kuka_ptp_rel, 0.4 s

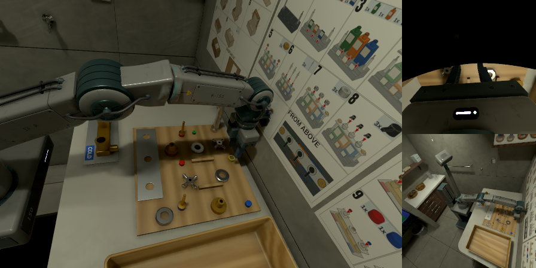R joints 5 60 12 39 -11 78 2, 775 -21 949, 7 -2 -100, 0 -100 2, 40. Torso joints 478. Base. Camera 447 -379 1432, 33 63 -70, 94 -28 19

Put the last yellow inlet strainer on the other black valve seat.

PTP_REL {A1 0.73, A2 1.46, A3 0.18, A4 2.84, A5 0.51, A6 -4.47, A7 -0.18}
